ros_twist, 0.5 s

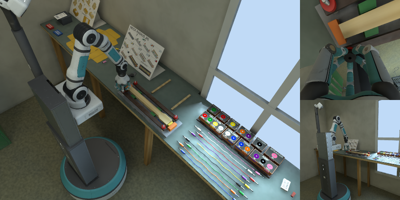R 420 12 92, 0 0 -100, -97 -26 0, 28, tips 0 -22 145, 21 -7 146, 12 18 145, -13 18 146, -21 -7 145. Base. Camera -278 -961 1446, 45 43 -78, 73 -69 3

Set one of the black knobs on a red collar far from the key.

twist: {linear: {x: -0.001, y: 0.000, z: -0.001}, angular: {x: 0.00, y: -0.01, z: 1.34}}
gripper: {position: 0.036}
thumb: {thumb_x: 0.000, thumb_y: -0.012, thumb_z: 0.003}
index: {index_x: 0.015, index_y: -0.005, index_z: 0.004}
middle: {middle_x: 0.009, middle_y: 0.012, middle_z: 0.003}
ring: {ring_x: -0.010, ring_y: 0.012, ring_z: 0.004}
little: {little_x: -0.014, little_y: -0.004, little_z: 0.004}
cmd_vel: {linear: {x: 0.000, y: 0.000}, angular: {z: 0.000}}
